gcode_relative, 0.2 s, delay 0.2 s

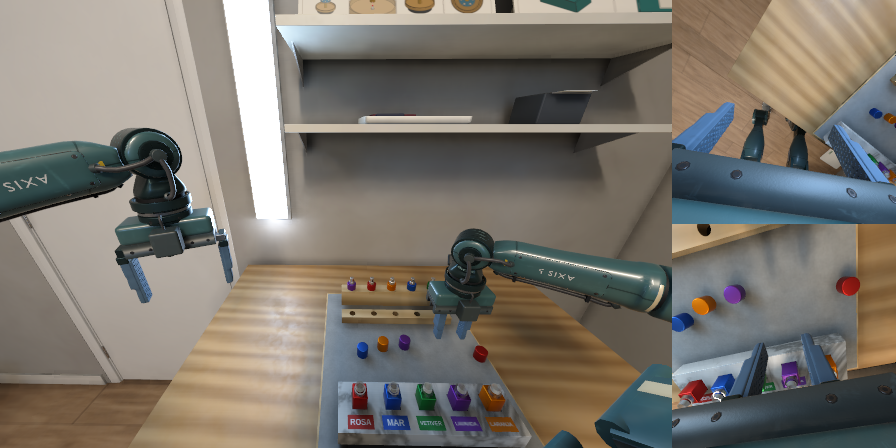R 336 -410 134, 0 0 -100, -42 -91 0, 40. L 491 62 305, 0 0 -100, 0 -100 0, 110. Base. Camera 114 -38 545, 84 -37 -40, -41 -91 0

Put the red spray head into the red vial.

T1 G91 G1 X44.3 Y5.0 Z0.1
